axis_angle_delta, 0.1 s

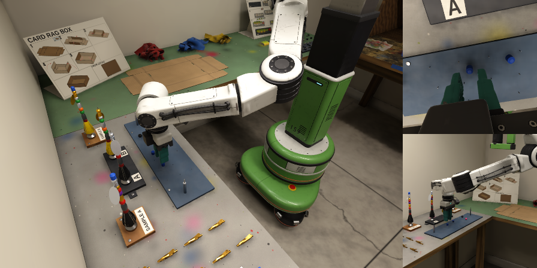R 836 39 875, 0 0 -100, -1 -100 0, 25. Base. Camera 1029 573 1447, -42 -63 -65, -84 55 0

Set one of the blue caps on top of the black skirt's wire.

position: -0.1 0.0 -0.6; rotation: 0.87 0.46 -0.19 0.1
base: 0.0 0.0 0.0
